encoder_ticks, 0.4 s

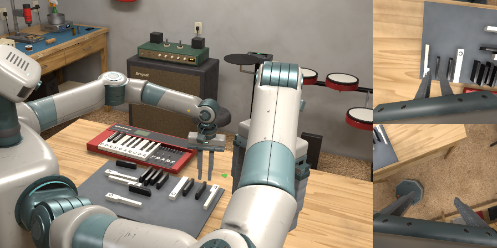R joints 165 72 -128 110 -58 115 -142, 387 -481 1272, 0 0 -100, 0 -100 0, 128. L joints 95 13 -102 70 -82 81 -81, 711 40 944, 0 0 -100, -68 73 0, 23. Torso joints 709. Base. Camera -162 -900 1776, 57 69 -44, 78 -63 2
3925,2863,594,3295,1385,3361,429,128,3125,2192,886,2844,1118,2968,1126,23,709,0,0,2048

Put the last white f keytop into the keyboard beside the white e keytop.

3925,2862,594,3296,1386,3361,431,128,3099,2135,890,2803,1101,2959,983,23,709,0,0,2048
